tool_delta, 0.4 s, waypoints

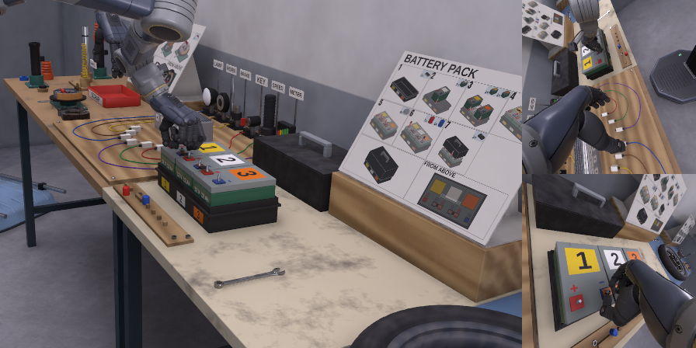R -159 426 1374, 0 100 -1, 97 0 -26, 8, tips 17 31 106, 18 64 108, 6 43 74, -10 40 65, -22 40 57. L -394 283 1647, -19 97 18, -69 -26 67, 85, tips 15 3 124, 21 -97 125, 4 -97 125, -12 -98 122, -27 -94 107. Base. Camera 534, 2 32 95, 100 -6 0

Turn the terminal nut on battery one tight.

R501501498500500406501t500500500i500500500m500500500r500499501l501500501 L500500500500500500501t500500499i500500500m500500500r500500500l499497499 B500500500
